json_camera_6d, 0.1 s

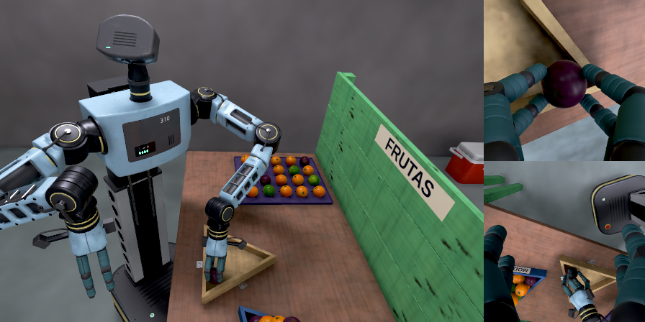R -324 231 672, -8 81 58, -44 -55 71, 112, tips 19 -66 131, 19 66 131, -19 66 131, -19 -66 131. L -86 360 966, -9 96 27, -9 27 -96, 33, tips 19 25 130, 19 -25 131, -19 -26 131, -19 25 131. Base. Camera 928, 8 -81 -58
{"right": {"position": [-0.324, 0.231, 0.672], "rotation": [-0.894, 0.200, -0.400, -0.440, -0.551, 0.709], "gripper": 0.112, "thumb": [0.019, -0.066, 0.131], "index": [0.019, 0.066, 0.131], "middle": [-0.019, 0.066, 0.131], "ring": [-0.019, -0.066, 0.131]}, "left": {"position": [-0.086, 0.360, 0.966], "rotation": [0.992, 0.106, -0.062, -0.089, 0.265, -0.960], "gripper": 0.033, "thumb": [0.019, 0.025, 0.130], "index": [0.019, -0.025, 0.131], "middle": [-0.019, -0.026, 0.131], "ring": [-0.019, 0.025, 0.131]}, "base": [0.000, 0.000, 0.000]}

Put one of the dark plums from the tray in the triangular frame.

{"right": {"position": [-0.324, 0.231, 0.672], "rotation": [-0.894, 0.199, -0.401, -0.441, -0.550, 0.709], "gripper": 0.112, "thumb": [0.019, -0.066, 0.131], "index": [0.019, 0.066, 0.131], "middle": [-0.019, 0.066, 0.131], "ring": [-0.019, -0.066, 0.131]}, "left": {"position": [-0.087, 0.373, 0.974], "rotation": [0.992, 0.107, -0.065, -0.092, 0.263, -0.960], "gripper": 0.019, "thumb": [0.019, 0.020, 0.129], "index": [0.019, -0.018, 0.129], "middle": [-0.019, -0.018, 0.129], "ring": [-0.019, 0.016, 0.128]}, "base": [0.000, 0.000, 0.000]}
